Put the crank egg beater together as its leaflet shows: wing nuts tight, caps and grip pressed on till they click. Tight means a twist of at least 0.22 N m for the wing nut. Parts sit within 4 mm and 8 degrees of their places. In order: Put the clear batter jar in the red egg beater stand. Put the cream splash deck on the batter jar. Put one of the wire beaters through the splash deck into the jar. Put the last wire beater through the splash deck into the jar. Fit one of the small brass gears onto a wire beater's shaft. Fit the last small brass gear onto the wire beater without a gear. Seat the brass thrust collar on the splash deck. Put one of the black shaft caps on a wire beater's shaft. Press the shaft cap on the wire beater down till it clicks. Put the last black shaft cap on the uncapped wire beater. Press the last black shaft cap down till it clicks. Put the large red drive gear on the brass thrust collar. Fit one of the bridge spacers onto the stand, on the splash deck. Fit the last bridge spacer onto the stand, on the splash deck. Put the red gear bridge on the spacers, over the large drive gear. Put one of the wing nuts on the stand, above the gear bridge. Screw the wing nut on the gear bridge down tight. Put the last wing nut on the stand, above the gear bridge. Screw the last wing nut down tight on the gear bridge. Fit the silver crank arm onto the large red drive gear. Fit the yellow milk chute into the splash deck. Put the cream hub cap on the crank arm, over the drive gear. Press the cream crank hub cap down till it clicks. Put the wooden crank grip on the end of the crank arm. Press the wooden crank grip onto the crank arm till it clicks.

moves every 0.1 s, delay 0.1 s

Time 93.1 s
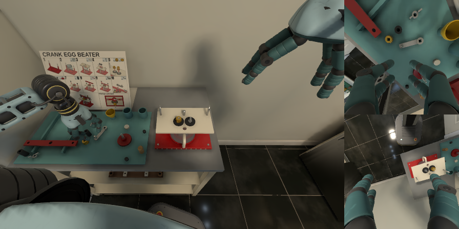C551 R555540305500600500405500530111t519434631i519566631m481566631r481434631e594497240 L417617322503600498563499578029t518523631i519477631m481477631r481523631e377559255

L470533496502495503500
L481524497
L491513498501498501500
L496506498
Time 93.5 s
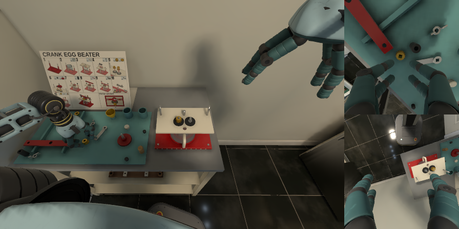C551 R555540305500600500405500530111t519434631i519566631m481566631r481434631e594497240 L404631320500600500557500582029t518523631i519477631m481477631r481523631e377559250

hold
hold
hold
hold
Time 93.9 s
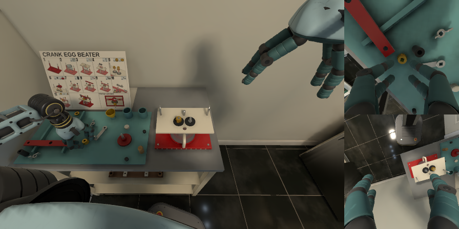C551 R555540305500600500405500530111t519434631i519566631m481566631r481434631e594497240 L403632320500600500556500583029t518523631i519477631m481477631r481523631e377559250

hold
L501499499
hold
L502499499
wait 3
L501506499
L502512499t500497499i500506499m500505499r500495499
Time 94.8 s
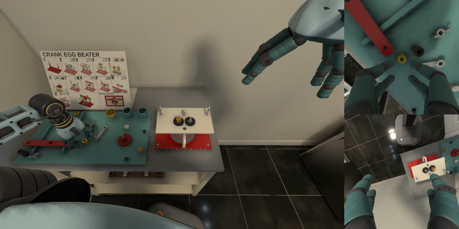C551 R555540305500600500405500530111t519434631i519566631m481566631r481434631e594497240 L403632320500600500556500583029t518523631i519477631m481477631r481523631e377559250

L501517499t500501500i500500501m500499500r500501500
L501517499500500500500t500497500i500505499m500504499r500496499e500501506
L500512498t500502501i500499501m500499501r500501501e500501503
Lt500498500i500505499m500504500r500496500e500501502
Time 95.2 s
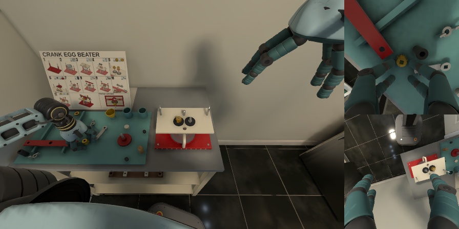C551 R555540305500600500405500530111t519434631i519566631m481566631r481434631e594497240 L403637320500600500556500583026t518522630i519480631m481479630r481521630e377559252

L501502499t500500501i500498500m500499501r500501501
Lt500499500i500498500
hold
hold
Lt500495500i500504500m500505500r500495500
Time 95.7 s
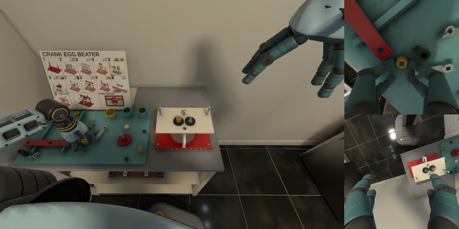C551 R555540305500600500405500530111t519434631i519566631m481566631r481434631e594497240 L404638320500600500556500583025t518521631i519479631m481479631r481521631e377559252

Lm500505500
Lt500495500m500505500r500495500
Lt501500500i500499500m500505500r500495500
Lt500498499i500503499m500502499r500497499
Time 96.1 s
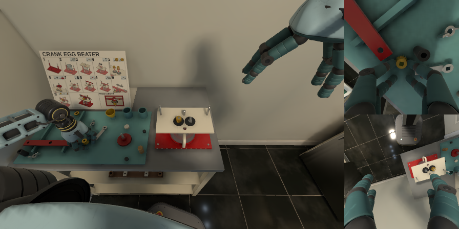C551 R555540305500600500405500530111t519434631i519566631m481566631r481434631e594497240 L404638320500600500556500583020t518518631i519481631m481483631r481517631e377559253

Lt500495498i500508497m500506497r500493497
Lt500494498i500509497m500506497
L500496499i500509497r500495498
L501491499
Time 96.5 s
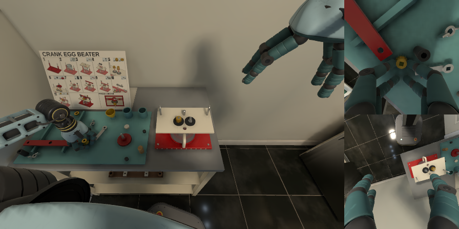C551 R555540305500600500405500530111t519434631i519566631m481566631r481434631e594497240 L404638320500600500556500583018t518517631i519482631m481489629r481510629e377559252

L506484499500499500500
L512477500500498500500i500508498m500501500
L522467501500495500500e501502505
L533459502500493500500e501503510
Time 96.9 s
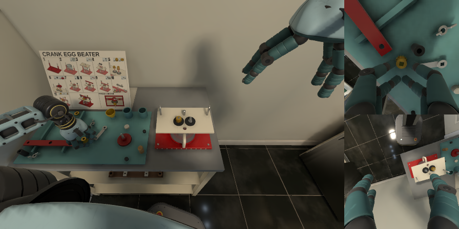C551 R555540305500600500405500530111t519434631i519566631m481566631r481434631e594497240 L405634320500600500555500584018t519516631i519482631m481491628r481508628e377559252

L543451504500491500500
L550446504500490500500
L555442504500490500500
L557441504500489500500
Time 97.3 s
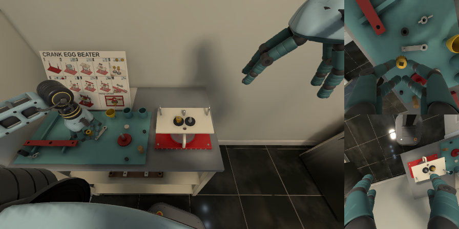C551 R555540305500600500405500530111t519434631i519566631m481566631r481434631e594497240 L416621322500600500548500588018t519516631i519482631m481492628r481508628e377559256

L558441504500489500500
L559443504500488500500
L564449505500488499500
L569457506500487499500
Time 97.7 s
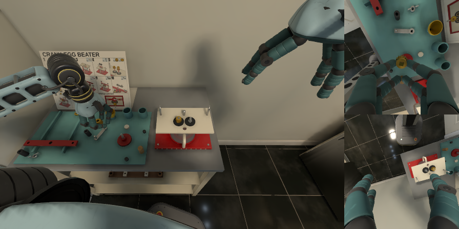C551 R555540305500600500405500530111t519434631i519566631m481566631r481434631e594497240 L434603323499600501537499593018t519516631i519482631m481492628r481508628e379554270

L575469506500486499500e535464565
L579480507500484499500e543463564
L581489507500484499500e552463561
L583495506500483499500
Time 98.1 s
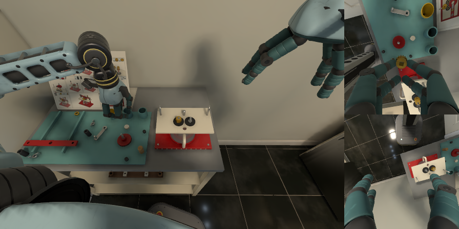C551 R555540305500600500405500530111t519434631i519566631m481566631r481434631e594497240 L459591326499600501521499598018t519516631i519482631m481492628r481508628e388544290

L583498506501484499500
L584499506501483499500
L584500506501484498500
L584500506501484498500
